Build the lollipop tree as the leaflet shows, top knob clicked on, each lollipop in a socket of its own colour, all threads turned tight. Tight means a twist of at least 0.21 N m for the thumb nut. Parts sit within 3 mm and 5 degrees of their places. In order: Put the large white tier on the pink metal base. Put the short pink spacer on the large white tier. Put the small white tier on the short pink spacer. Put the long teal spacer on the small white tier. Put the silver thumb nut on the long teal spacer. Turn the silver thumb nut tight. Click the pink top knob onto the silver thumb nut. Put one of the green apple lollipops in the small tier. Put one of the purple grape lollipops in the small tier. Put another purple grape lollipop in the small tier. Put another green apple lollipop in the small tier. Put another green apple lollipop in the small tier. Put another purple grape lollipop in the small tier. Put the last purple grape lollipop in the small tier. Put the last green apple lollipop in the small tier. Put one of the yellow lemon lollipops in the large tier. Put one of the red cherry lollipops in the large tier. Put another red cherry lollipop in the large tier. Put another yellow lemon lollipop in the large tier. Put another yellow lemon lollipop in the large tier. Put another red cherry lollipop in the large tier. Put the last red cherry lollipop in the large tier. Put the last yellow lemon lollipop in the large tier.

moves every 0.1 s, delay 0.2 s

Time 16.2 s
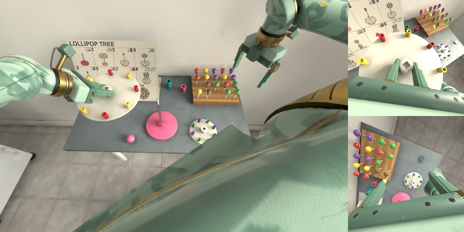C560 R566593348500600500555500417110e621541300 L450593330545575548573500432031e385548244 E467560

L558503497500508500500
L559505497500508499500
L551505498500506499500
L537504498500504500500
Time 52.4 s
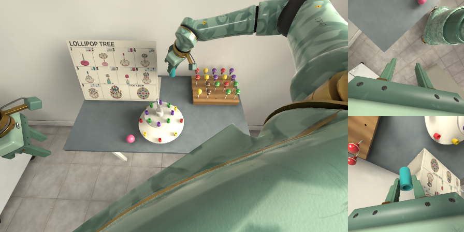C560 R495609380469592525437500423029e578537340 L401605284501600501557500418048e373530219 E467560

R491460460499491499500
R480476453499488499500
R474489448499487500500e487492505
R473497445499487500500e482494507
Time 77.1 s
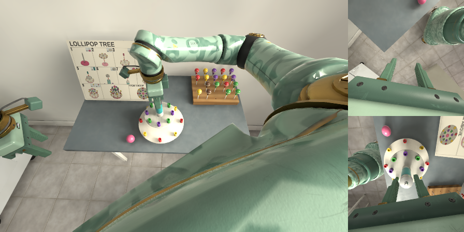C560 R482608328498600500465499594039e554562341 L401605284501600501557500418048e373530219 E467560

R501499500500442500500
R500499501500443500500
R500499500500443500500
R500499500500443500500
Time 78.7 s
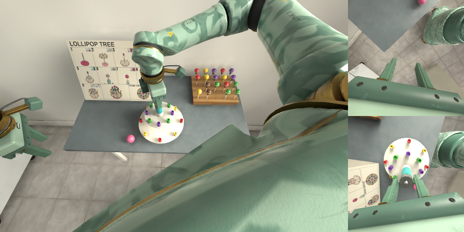C560 R482609328498600501556502417039e552537345 L401605284501600501557500418048e373530219 E467560

R500499500500442499500
R500500500500442500500
R500500500499443500500
R501499500500443499500
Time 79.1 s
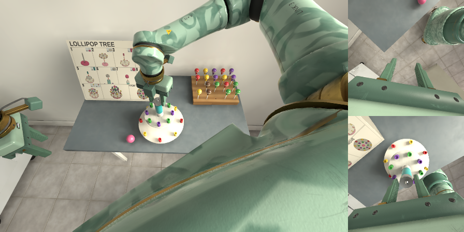C560 R482609328498600501599502487039e550532345 L401605284501600501557500418048e373530219 E467560

R500499500500442499500
R500499499500442499500
R500499500500453500500
R501499500500474500500
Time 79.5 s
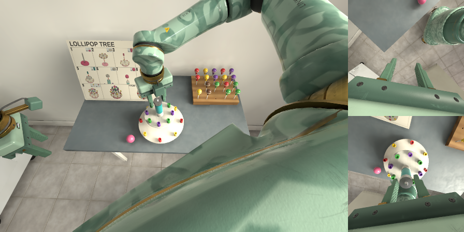C560 R482609328498600500576501565039e549527345 L401605284501600501557500418048e373530219 E467560

hold
hold
R500500499
hold
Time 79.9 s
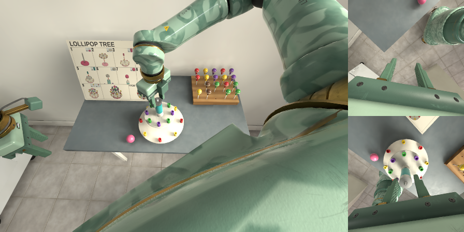C560 R483608328498600500559501581039e548526345 L401605284501600501557500418048e373530219 E467560

hold
R500500499
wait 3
R500499500500500500461
hold
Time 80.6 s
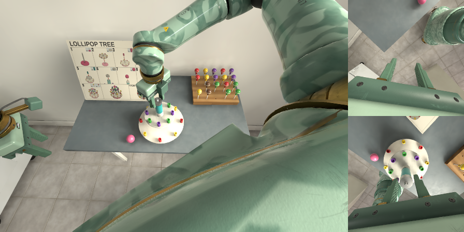C560 R482609328498600500559501581039e548526345 L401605284501600501557500418048e373530219 E467560

hold
hold
R500500499500510500500
R500500499500530500500
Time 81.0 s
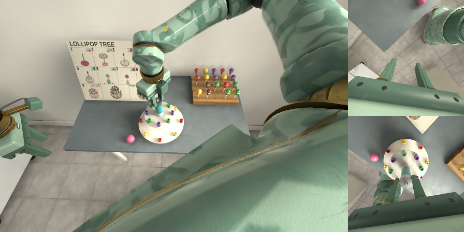C560 R482609328498600500559501581029e548526345 L401605284501600501557500418048e373530219 E467560

R500500499500546500500
R500500499500553500500
R500500499500554501500
R500500498500553501500
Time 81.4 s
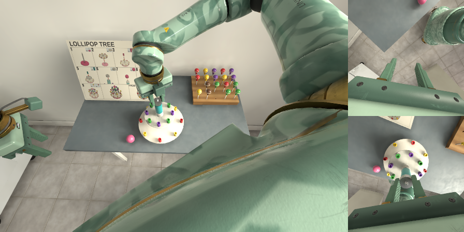C560 R482609328498600500594501535029e549529345 L401605284501600501557500418048e373530219 E467560

R500500498500554501500
R499500498500554501500
R499500498500554501500
R499500498500554501500
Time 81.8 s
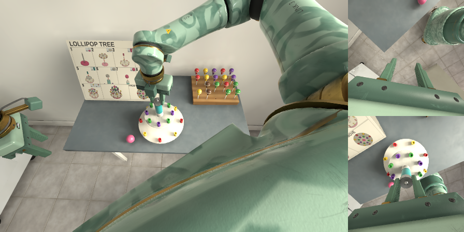C560 R483609328498600500591501458029e551533345 L401605284501600501557500418048e373530219 E467560

R499500498501553501500
R499500498501554501500
R499501498501553501500
R498501498501554501500
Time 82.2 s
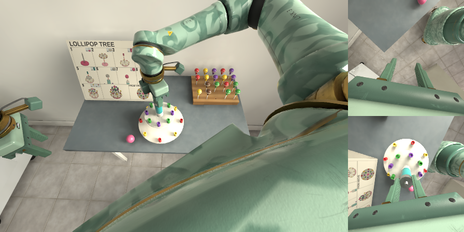C560 R483608328499600500535501406029e552538345 L401605284501600501557500418048e373530219 E467560

R498501498501554501500
R498501499501554501500
R499501499501554501500
R499501499501554501500
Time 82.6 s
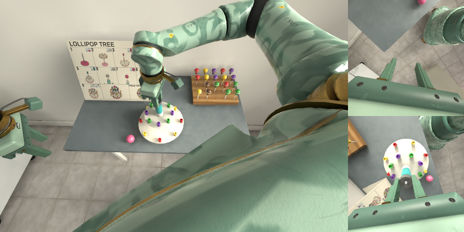C560 R483609328499600500458499409029e553544345 L401605284501600501557500418048e373530219 E467560

R499501499501554500500
R499501499501554500500
R499501499501554500500
R499501499501553500500
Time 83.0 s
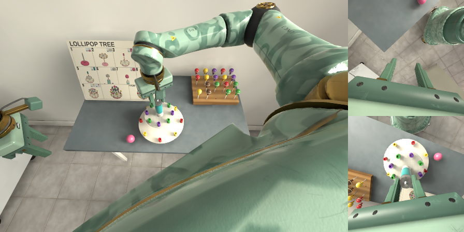C560 R483608328498600500406498466029e554550344 L401605284501600501557500418048e373530219 E467560

R499501498501554500500
R500501498501554500500
R500501498500554500500
R500501498500553500500
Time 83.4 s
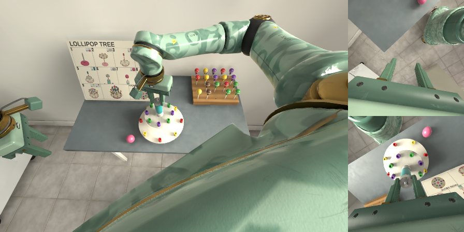C560 R482608328498600501409498542029e554555343 L401605284501600501557500418048e373530219 E467560

R500501497500554500500
R500501497500554500500
R501501497500544500500
R501501497500523500500
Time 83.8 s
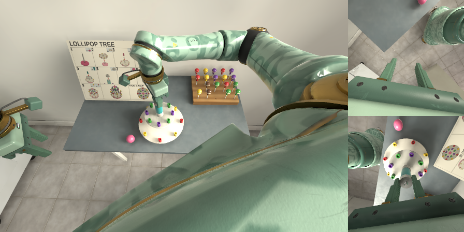C560 R482608328498600501466499594029e554562341 L401605284501600501557500418048e373530219 E467560

hold
hold
R501499499500500500500
hold
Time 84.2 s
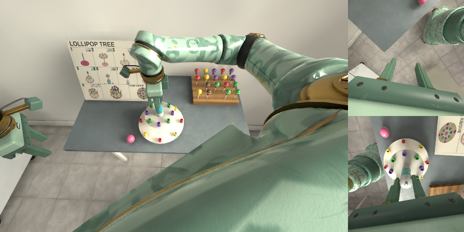C560 R482608329498600501486499599029e554563340 L401605284501600501557500418048e373530219 E467560

hold
hold
R501499499500500500500
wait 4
R501499500500500500510
hold
hold
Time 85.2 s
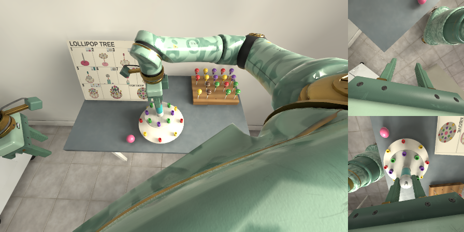C560 R482608329498600501486499599029e555563340 L401605284501600501557500418048e373530219 E467560

R500500499
R500501498500486500500
R500501497500464500500
R500500498500448500500
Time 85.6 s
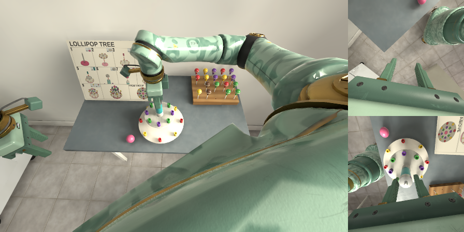C560 R482608329498600501484499599039e554563341 L401605284501600501557500418048e373530219 E467560

R500500499500443500500
R501500500500443500500
R501499500500443500500
R500499500500443500500
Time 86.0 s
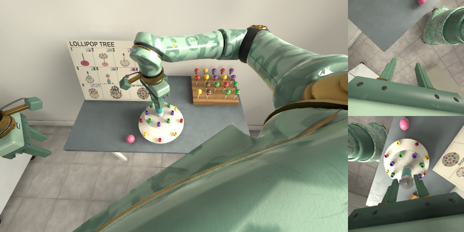C560 R482609328498600501422498562039e554556343 L401605284501600501557500418048e373530219 E467560

R500499500500442500500
R500500501500442500500
R501499501500442500500
R501499500500442499500
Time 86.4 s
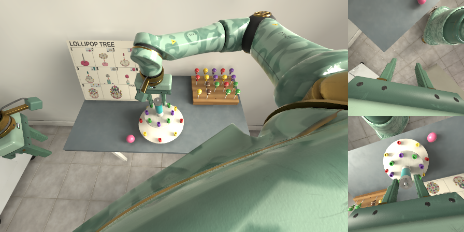C560 R482609328498600501402498482039e554550344 L401605284501600501557500418048e373530219 E467560

R500499500500443499500
R499499500500442500500
R500499500499443500500
R501499500500442500500
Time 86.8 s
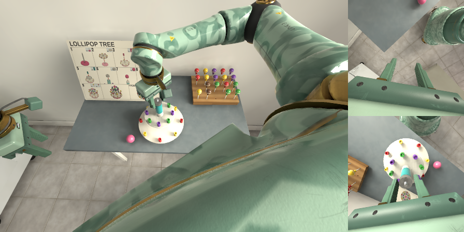C560 R482609328498600501448500415039e553544345 L401605284501600501557500418048e373530219 E467560

R500499500500443500500
R500499500500443500500
R500500500500442499500
R500500500500442499500
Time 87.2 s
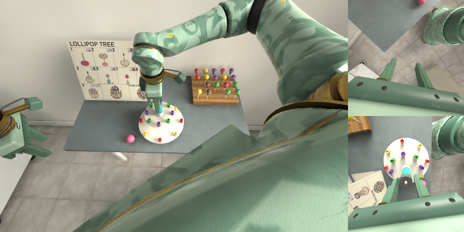C560 R482609328498600501530502405039e552538345 L401605284501600501557500418048e373530219 E467560

R500499500500443500500
R500499500499443500500
R501499500500443499500
R500499500500442499500
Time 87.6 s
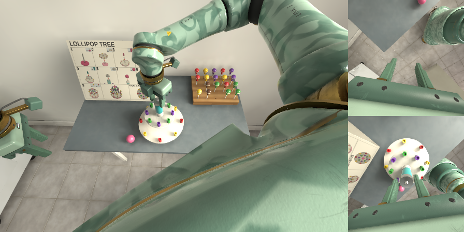C560 R482609328498600501591503459039e551533345 L401605284501600501557500418048e373530219 E467560

R500499499500443499500
R500499500500443500500
R501499500500442500500
R500499500500454499500
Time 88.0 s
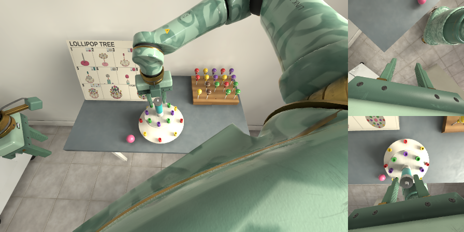C560 R482609328498600501591502541039e549528345 L401605284501600501557500418048e373530219 E467560

R500500500500478499500
R500500500500494500500
R501500499
hold
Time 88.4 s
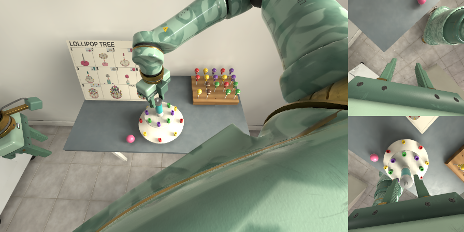C560 R482609328498600500558501581039e548526345 L401605284501600501557500418048e373530219 E467560

hold
R500499500500500500461
hold
hold
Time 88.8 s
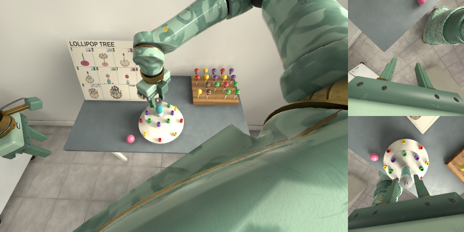C560 R482609328498600500558501581039e548526345 L401605284501600501557500418048e373530219 E467560

hold
R500500500500512500500
R500500499500533500500
R500500499500548500500
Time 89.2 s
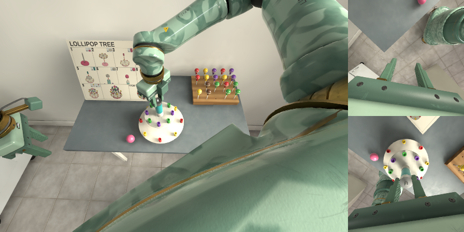C560 R482609328498600500560501580029e548526345 L401605284501600501557500418048e373530219 E467560

R500500499500553500500
R500500499500554501500
R500500499500554501500
R500500499500554501500
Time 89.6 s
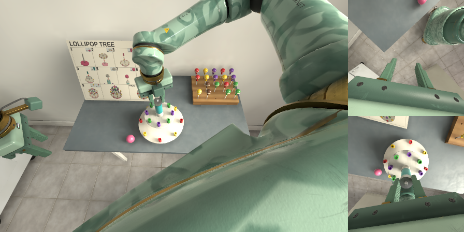C560 R483609328498600500597502525029e549530345 L401605284501600501557500418048e373530219 E467560

R499500498500553501500
R499500498500554501500
R499500498500553501500
R499500498501554501500
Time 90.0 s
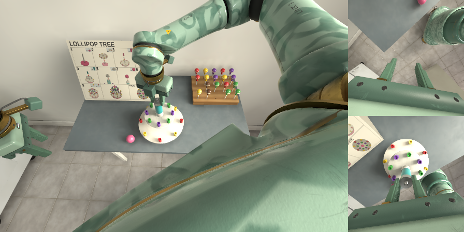C560 R483609328499600500586501449029e551535345 L401605284501600501557500418048e373530219 E467560

R499501498501554501500
R499501499501553501500
R498501499501554501500
R498501499501554501500
